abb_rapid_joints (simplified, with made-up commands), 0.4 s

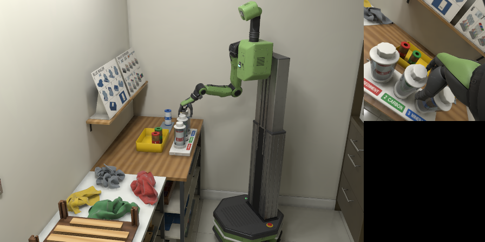R joints -13 18 118 -69 31, 420 -264 212, 5 1 -100, 93 -36 4, 46, tips 15 6 125, 15 91 127, 6 44 73, -10 40 65. Torso joints 939. Base. Camera 1221 2078 1141, -29 -88 -37, -95 32 -1
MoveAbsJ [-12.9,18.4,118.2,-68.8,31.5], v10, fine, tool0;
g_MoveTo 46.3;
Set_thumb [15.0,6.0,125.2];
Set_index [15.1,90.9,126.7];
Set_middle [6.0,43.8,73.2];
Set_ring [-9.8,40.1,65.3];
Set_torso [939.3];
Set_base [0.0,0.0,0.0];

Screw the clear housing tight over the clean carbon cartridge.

MoveAbsJ [-18.2,19.7,117.4,-60.6,32.8], v100, fine, tool0;
g_MoveTo 54.5;
Set_thumb [15.0,-0.4,124.3];
Set_index [15.0,94.7,124.7];
Set_middle [6.0,43.6,74.1];
Set_ring [-9.8,40.0,65.3];
